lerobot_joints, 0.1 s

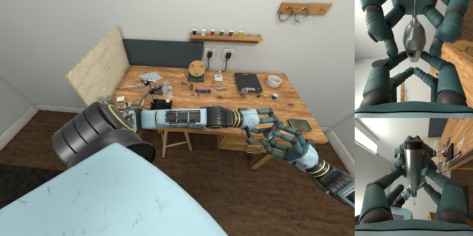R joints 82 17 -129 59 -136 -75 45, 507 45 250, -15 97 18, -5 17 -98, 46, tips 19 -31 131, 19 30 131, -19 30 131, -19 -30 131. L joints 18 42 -39 115 21 -19 17, 561 71 252, 78 -61 -14, -4 17 -98, 20, tips 19 19 131, 19 -18 131, -19 -5 127, -19 6 127. Torso joints 725. Camera 102 59 658, 39 48 -79, 78 -63 0
{"right_j1.pos": 82.1, "right_j2.pos": 17.5, "right_j3.pos": -129.3, "right_j4.pos": 59.3, "right_j5.pos": -135.7, "right_j6.pos": -74.9, "right_j7.pos": 45.1, "right_grip.pos": 41, "right_thumb_x.pos": 18.7, "right_thumb_y.pos": -31.3, "right_thumb_z.pos": 131.4, "right_index_x.pos": 18.6, "right_index_y.pos": 30.4, "right_index_z.pos": 131.3, "right_middle_x.pos": -18.6, "right_middle_y.pos": 30.1, "right_middle_z.pos": 131.4, "right_ring_x.pos": -18.6, "right_ring_y.pos": -30.1, "right_ring_z.pos": 130.9, "left_j1.pos": 18.2, "left_j2.pos": 42.2, "left_j3.pos": -38.6, "left_j4.pos": 115.1, "left_j5.pos": 20.8, "left_j6.pos": -18.7, "left_j7.pos": 17.3, "left_grip.pos": 18, "left_thumb_x.pos": 18.7, "left_thumb_y.pos": 18.5, "left_thumb_z.pos": 130.6, "left_index_x.pos": 18.6, "left_index_y.pos": -18.0, "left_index_z.pos": 131.0, "left_middle_x.pos": -18.6, "left_middle_y.pos": -5.3, "left_middle_z.pos": 126.7, "left_ring_x.pos": -18.6, "left_ring_y.pos": 5.6, "left_ring_z.pos": 126.6, "t1.pos": 724.8}

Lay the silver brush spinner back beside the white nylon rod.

{"right_j1.pos": 82.1, "right_j2.pos": 18.0, "right_j3.pos": -129.5, "right_j4.pos": 59.3, "right_j5.pos": -135.9, "right_j6.pos": -75.4, "right_j7.pos": 45.2, "right_grip.pos": 48, "right_thumb_x.pos": 19.2, "right_thumb_y.pos": -34.5, "right_thumb_z.pos": 131.7, "right_index_x.pos": 18.6, "right_index_y.pos": 35.5, "right_index_z.pos": 131.5, "right_middle_x.pos": -18.6, "right_middle_y.pos": 30.7, "right_middle_z.pos": 131.4, "right_ring_x.pos": -18.6, "right_ring_y.pos": -30.9, "right_ring_z.pos": 130.9, "left_j1.pos": 17.2, "left_j2.pos": 50.6, "left_j3.pos": -37.1, "left_j4.pos": 117.9, "left_j5.pos": 25.3, "left_j6.pos": -15.8, "left_j7.pos": 18.7, "left_grip.pos": 5, "left_thumb_x.pos": 18.8, "left_thumb_y.pos": 0.5, "left_thumb_z.pos": 123.6, "left_index_x.pos": 19.6, "left_index_y.pos": 9.0, "left_index_z.pos": 118.0, "left_middle_x.pos": -18.6, "left_middle_y.pos": 6.7, "left_middle_z.pos": 119.7, "left_ring_x.pos": -18.6, "left_ring_y.pos": -6.5, "left_ring_z.pos": 119.6, "t1.pos": 724.9}
